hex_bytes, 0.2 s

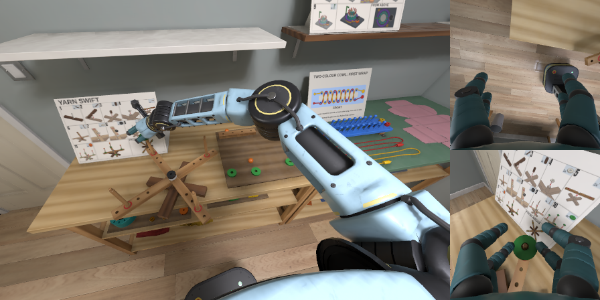R -326 382 461, -71 58 40, 49 0 87, 52, tips 19 -34 131, 19 34 131, -19 26 133, -19 -26 132. L -610 309 104, 0 100 0, 94 0 33, 112, tips 19 66 131, 19 -66 131, -19 -66 131, -19 66 131. Base. Head -19 46. Camera 591, 0 73 69, 100 0 0

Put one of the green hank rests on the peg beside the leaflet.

72780489D800800800882800800800800800800800800800800800800800800800800800800000800800800800800800800800800800800800800800800800800
